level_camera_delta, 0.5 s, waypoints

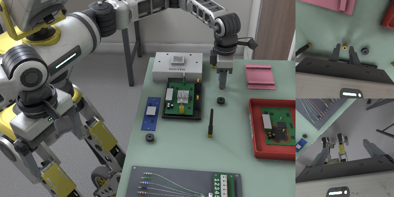R -223 512 440, 0 100 0, -56 0 -83, 110. L 198 694 859, 0 100 0, -15 0 -99, 28. Base. Camera 725, -5 66 75, 100 7 0

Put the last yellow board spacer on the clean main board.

R499499500 L500510500499499501500 B500500500
